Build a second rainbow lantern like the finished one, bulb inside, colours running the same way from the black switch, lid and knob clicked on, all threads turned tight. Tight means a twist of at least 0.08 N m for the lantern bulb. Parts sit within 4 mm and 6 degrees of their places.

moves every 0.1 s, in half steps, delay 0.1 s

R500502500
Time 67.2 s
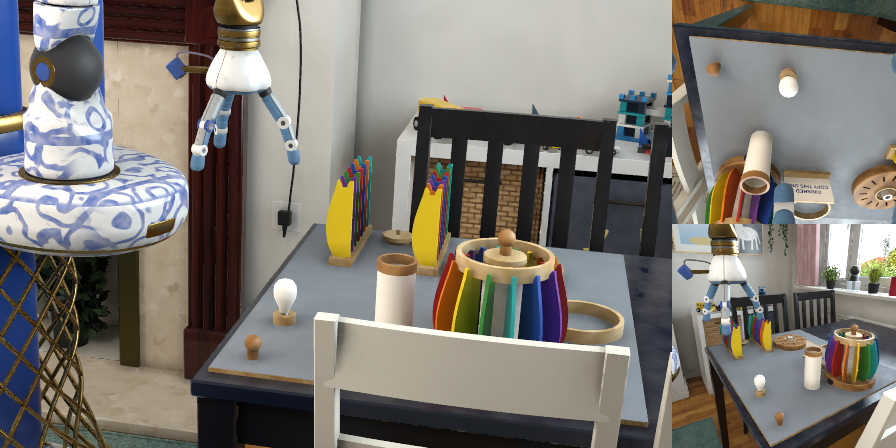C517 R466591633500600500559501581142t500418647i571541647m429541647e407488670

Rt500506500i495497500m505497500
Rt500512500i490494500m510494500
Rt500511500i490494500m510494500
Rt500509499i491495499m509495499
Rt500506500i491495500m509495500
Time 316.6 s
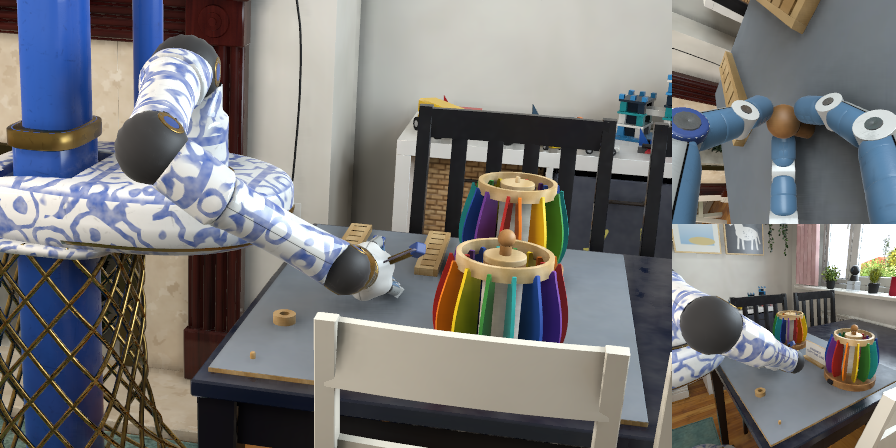C517 R521650676523534591489594468019t500483646i514508647m483509646e442584601

hold
Rt500506497i492495496m508496496
Rt500502499i497498499m503498499
Rt500499500i501500500m499500500
Rt500499500i501501500m499501500
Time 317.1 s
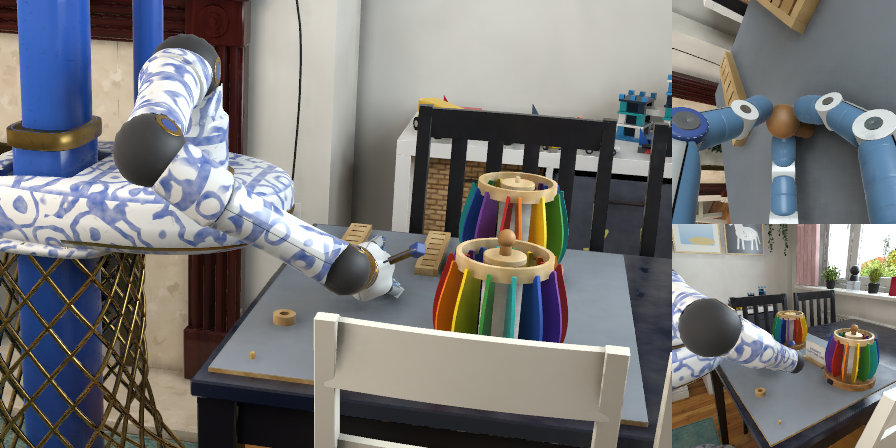C517 R521650676523534591489594468019t500482646i514508647m483509646e441585601

Rt500498500i501501500m499501500
Rt500498500i502501500m498501500
Rt500497500i503502500m497502500
Ri504503500m498501500
Ri503502500
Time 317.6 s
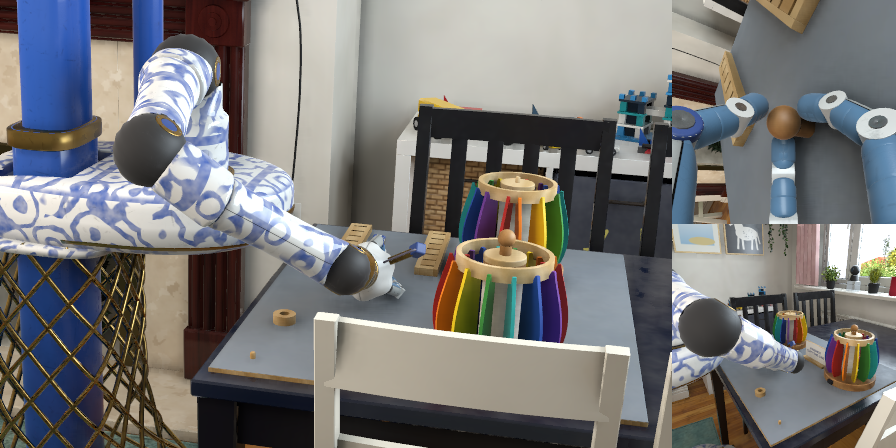C517 R521650676523534591489594468026t500479646i517510647m480511647e441585601

Rt500499500
hold
hold
R496498487t500497500i503501500m498502500
R494492476
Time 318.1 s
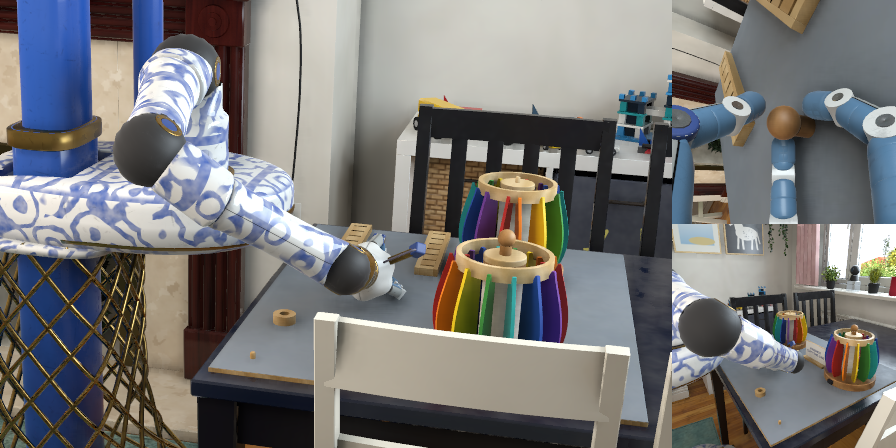C517 R521650675523534591489594468031t500476646i520512647m479511647e441584601

R493490472496500501500i502501500
R493488474491498502500
R493484482479498504500
R496480491468500508500
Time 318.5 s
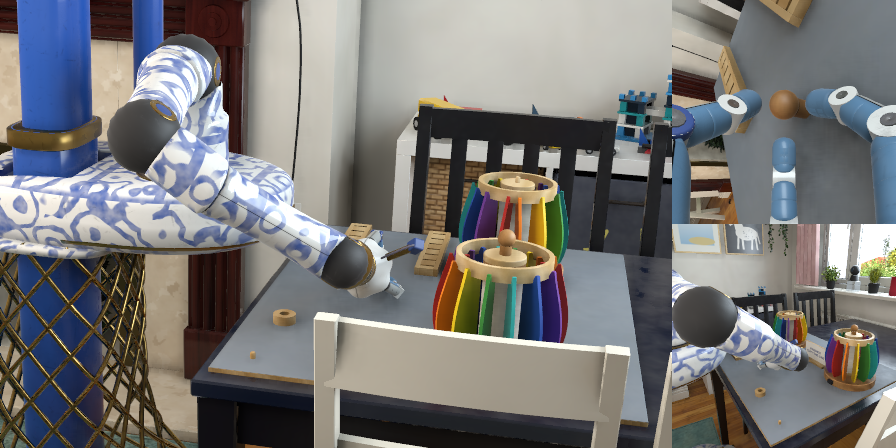C517 R520647670522539589488592463035t500474646i522513647m478513647e439580600

R498480500461500511500
R499480504461500511500e536380513
R501482506459500510500e546378525
R500484510459500510500
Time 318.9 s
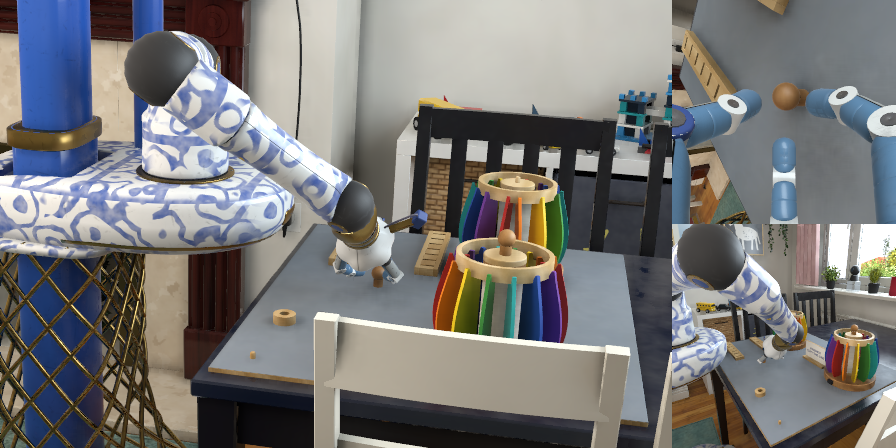C517 R519643669519563575482577439035t500474646i522513647m478513647e445558601

R502488513459500510500
R503488517459500510500
R504490519459500512500
R504492519459500512500
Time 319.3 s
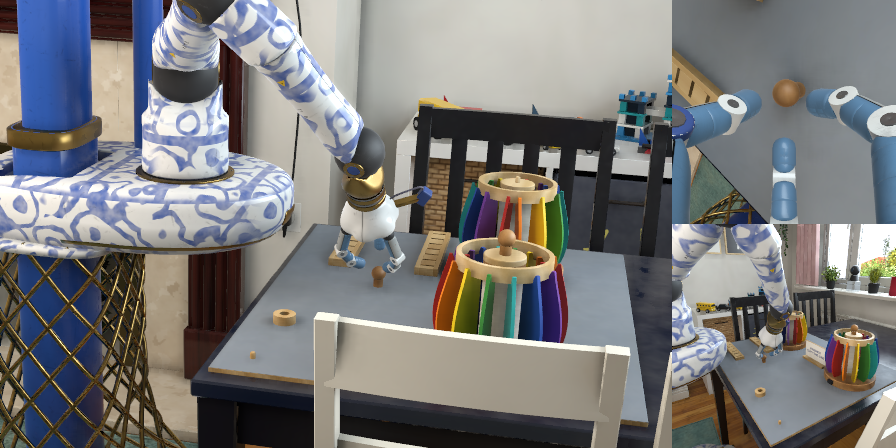C517 R520641671514584553477554419035t500474646i522513647m478513647e459532612

R505494517459500510500
R504496519459500510500
R506496520459500510500e564432641
R508496520459498510500e552446641
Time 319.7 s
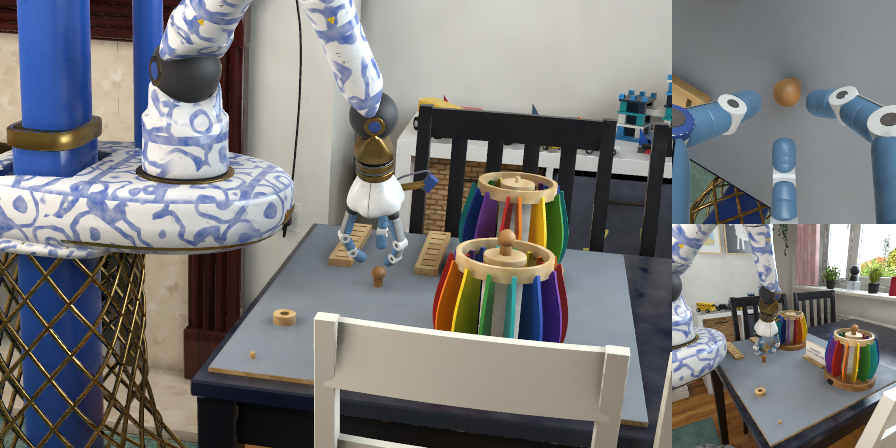C517 R520640674507596526474527407035t500474646i522513647m478513647e477512637

R505496517461500511500e542462630
R505498515467500510500
R502500509478500506500
hold
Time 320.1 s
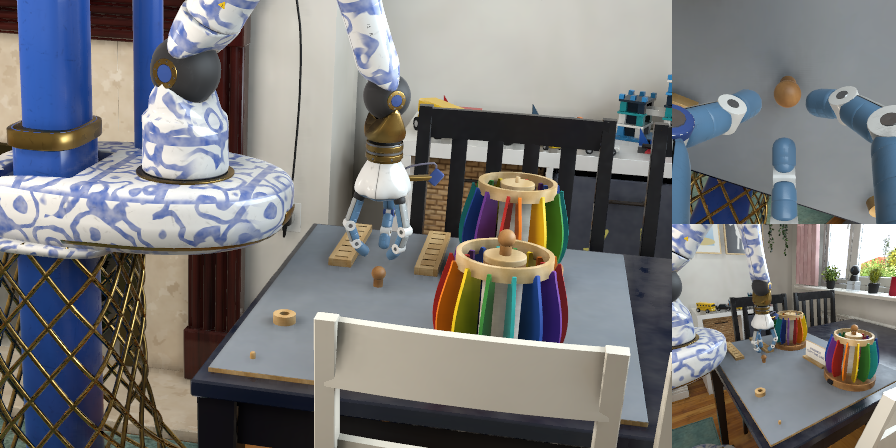C517 R522638676500600502473502404035t500474646i522513647m478513647e487504662

hold
R500502498
R500506498
R500524498
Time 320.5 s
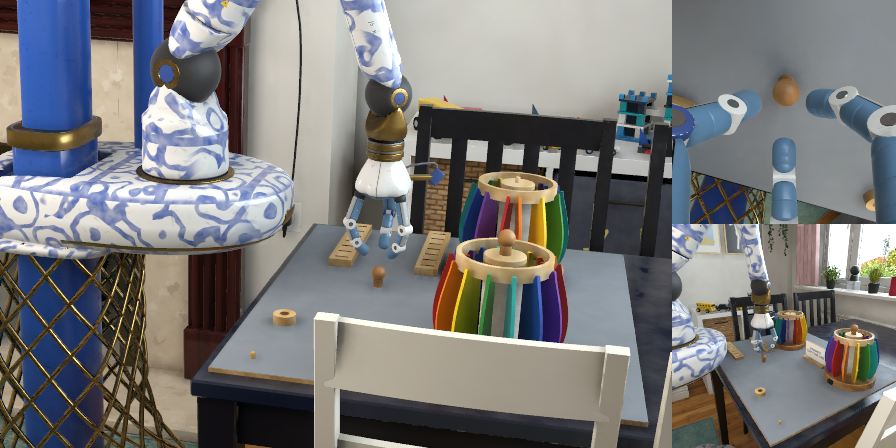C517 R522638676500600500473500404035t500474646i522513647m478513647e488504666

R499544496
R498552498
R498548500
R500530500
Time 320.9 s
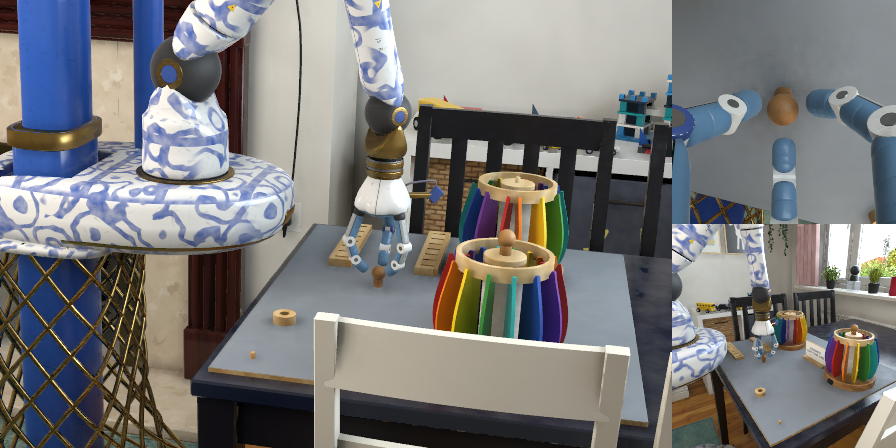C517 R522647676499600500473500404035t500474646i522513647m478513647e494508666

R500512500500500498500
hold
hold
Rt500502500i497498500m502499500
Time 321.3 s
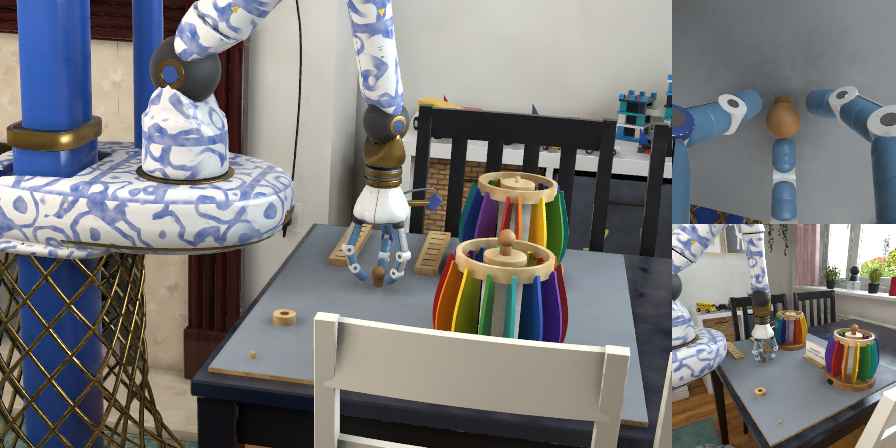C517 R522649676500600500473500404035t500474646i522513647m478513647e497510668

R500502500t500505500i495497500m504497500
Ri495497500
Rt500505500i495497500m504497500
Rt500505500i495497500m505498500
Rt500505500i495497500m505498500
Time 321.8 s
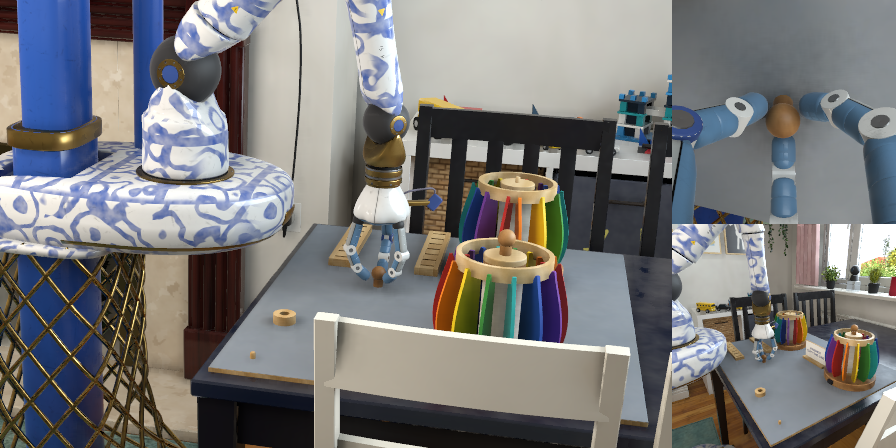C517 R522649676500600500473500404025t500479646i517510647m481510647e497510668

Rt500500501i499499499m502499500
Rt500503499i494497497m504497498
Rt500506496i490495494m508495495
Rt500508496i489494495m510494495
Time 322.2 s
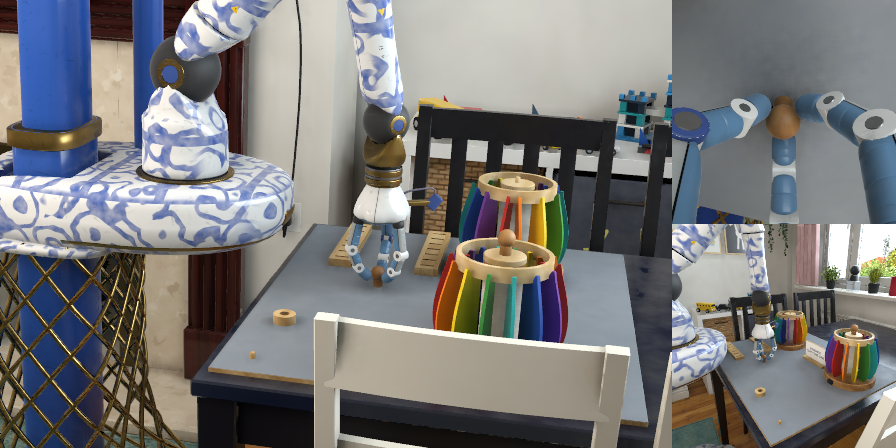C517 R522649676500600500473500404020t500481647i515508647m484509647e497510668

R500500500
R500482500
R500464500i491495495
R498456500
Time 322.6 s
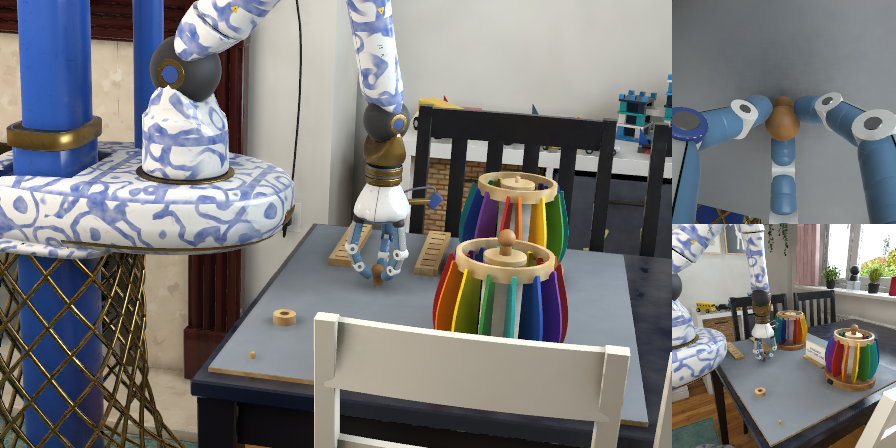C517 R522647676500600500473500404019t500482646i514508647m484509646e495509667

R500460502
R500476502
hold
hold
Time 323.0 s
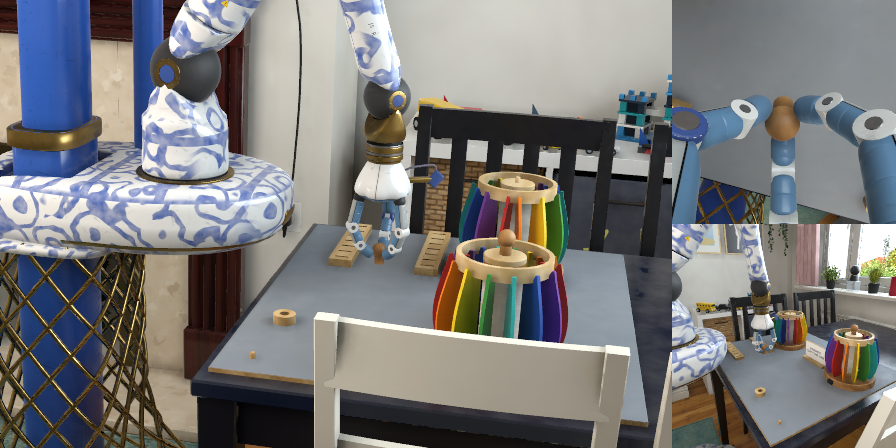C517 R522639676501600500473500404019t500482646i514508646m484509646e488504666

hold
R510474502
R519444506e453474491
R533432510500500502500
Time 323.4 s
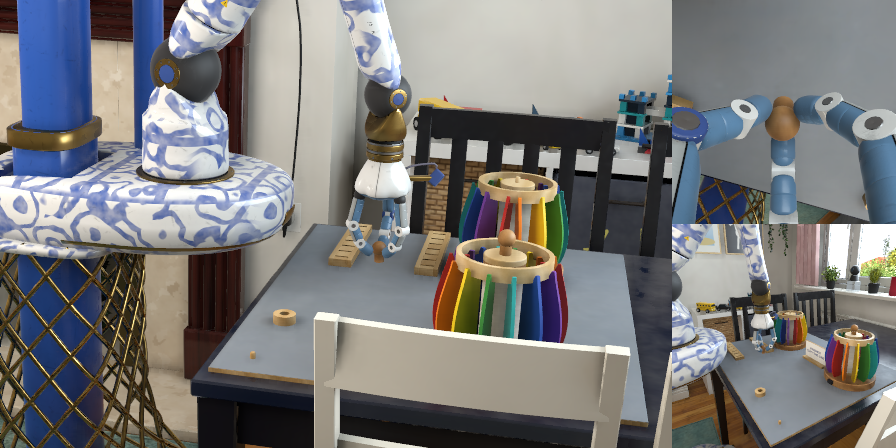C517 R522637676500600500473500404019t500482646i514508646m484509646e486503666

R546432515
R558434517502500502500
R558434517502500502500
R558434517502498502500
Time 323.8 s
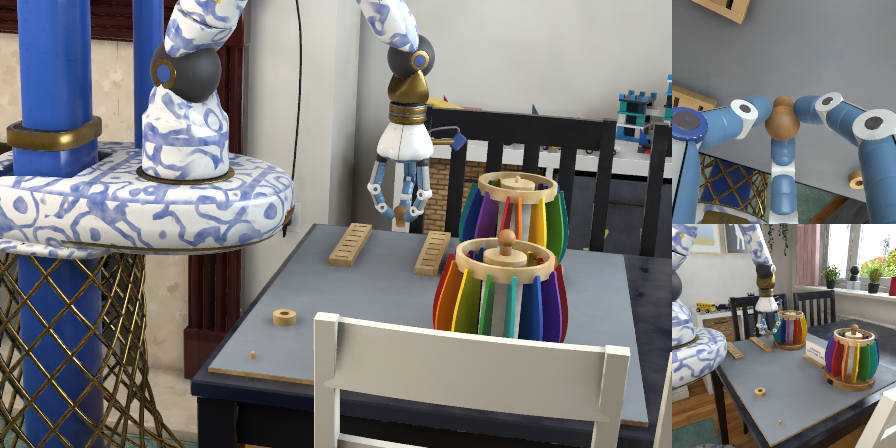C517 R531622679499600500473499404019t500482646i514508646m484509646e480499666

R559436520502498502500
R563440520502500502500
R567444521e523512498
R571454522502500502500
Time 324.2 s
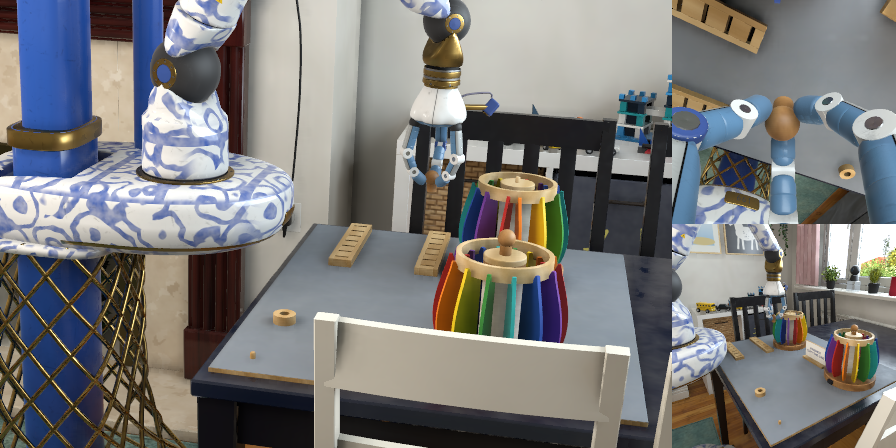C517 R544608682498600500473500404019t500482646i514508646m484509646e481499667

R577466521501500504500i492495496m510495495
R583478524
R586486527500500502500
R586490527500500502500
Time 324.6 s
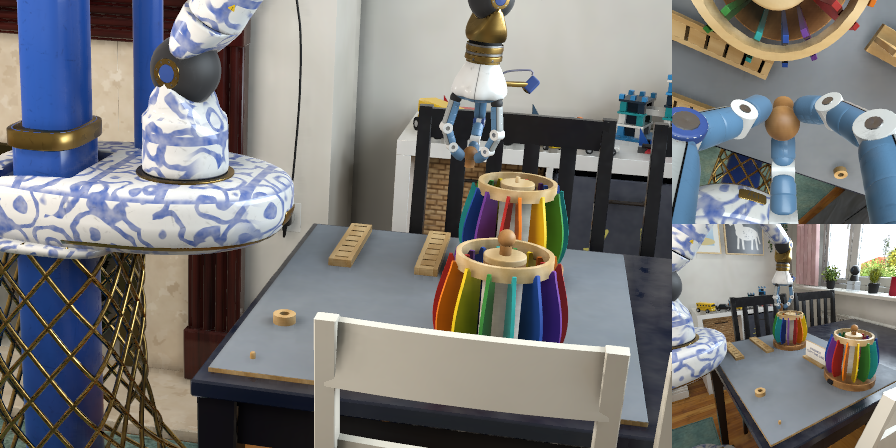C517 R562599688495600501473500404019t500482646i514508646m484509646e494508668

R583494524
R566506519500500500500
R544516515500500500500
R523514507
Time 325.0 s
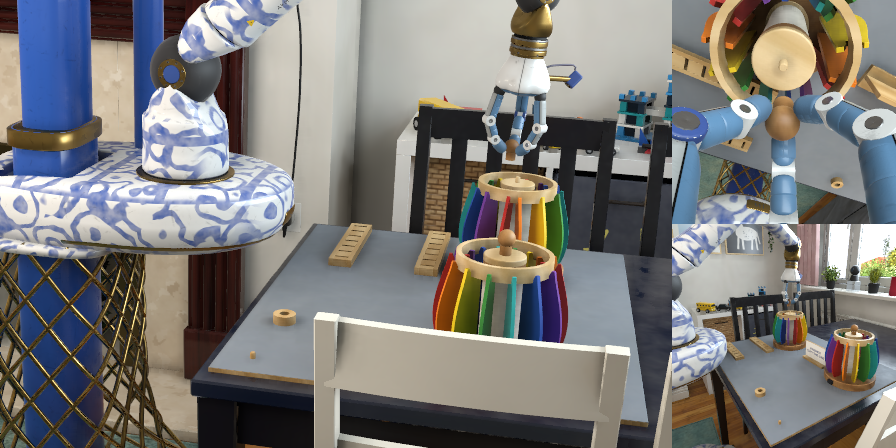C517 R576598692493600501473499404019t500482646i514508646m484509646e504517671

hold
R500502500
hold
R500504500
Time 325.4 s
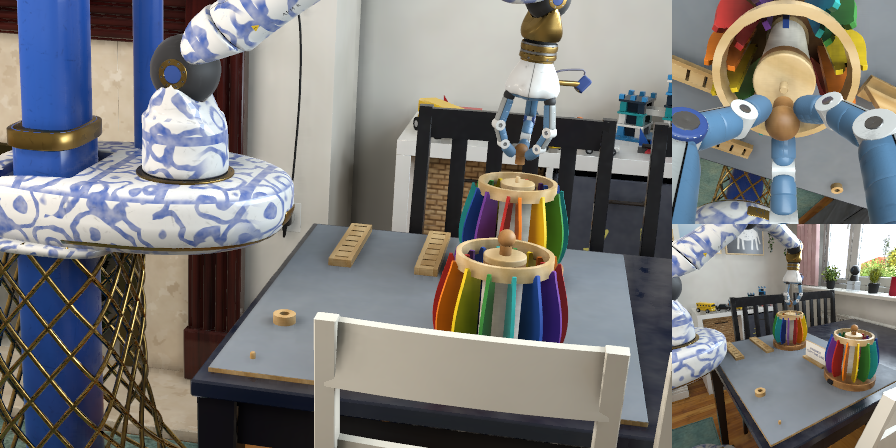C517 R579599693493600501473499404019t500482646i514508646m484509646e507520672

R500510500
R500516500e502506492
R500520502
R500518500
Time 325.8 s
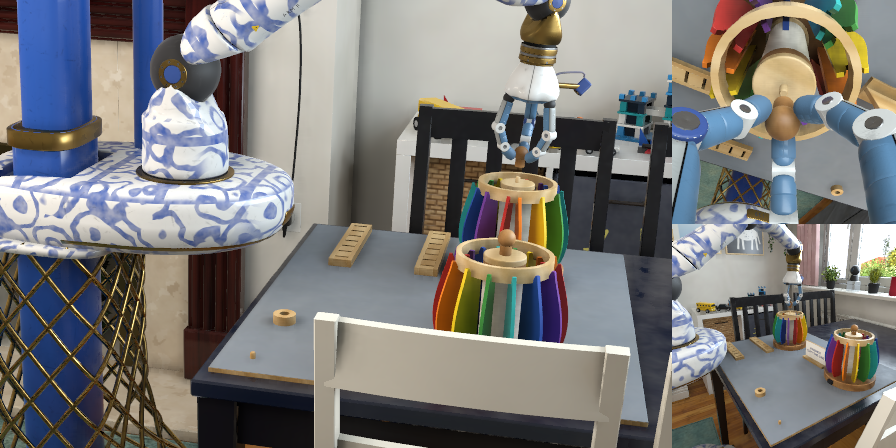C517 R579601693493600501473499404019t500482646i514508646m484509646e507520672

R500514500
R500512500
R500512500
R500510500
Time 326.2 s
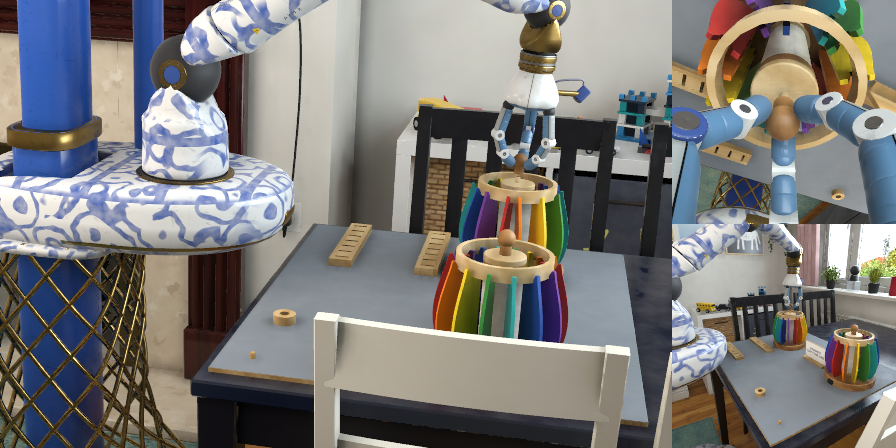C517 R579604693493600501473499404019t500482646i514508646m484509646e508521671

R500510500
R498510500
hold
hold
